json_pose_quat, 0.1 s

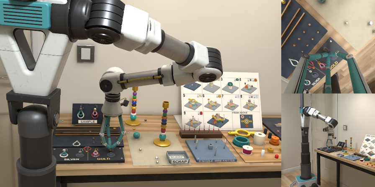R 327 -177 40, -1 0 -100, -89 -46 0, 0, tips 0 -5 199, 5 4 199, -5 4 199. Base. Camera -911 -409 720, 94 9 -33, 12 -99 7
{"arm": {"position": [0.327, -0.177, 0.040], "rotation": [0.000, 0.854, -0.520, -0.003], "gripper": 0.000, "thumb": [0.000, -0.005, 0.199], "index": [0.005, 0.004, 0.199], "middle": [-0.005, 0.004, 0.199]}, "base": [0.000, 0.000, 0.000]}

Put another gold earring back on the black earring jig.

{"arm": {"position": [0.327, -0.178, 0.038], "rotation": [0.000, 0.857, -0.516, -0.003], "thumb": [0.000, -0.003, 0.200], "index": [0.004, 0.003, 0.198], "middle": [-0.004, 0.003, 0.199]}}
